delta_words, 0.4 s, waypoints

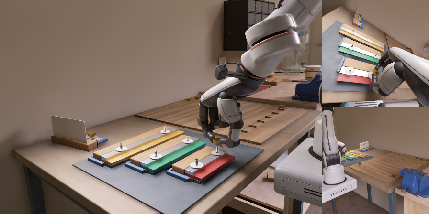R 136 263 646, 0 100 0, -45 0 89, 8, tips 24 45 154, 25 85 156, 9 64 89, -14 61 79, -31 59 72. Camera 317, -1 24 97, 100 4 0

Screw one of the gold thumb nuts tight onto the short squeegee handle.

R left 1 down 4 away 1 close 8t501508497i501494497m500500500r500500500l501500500
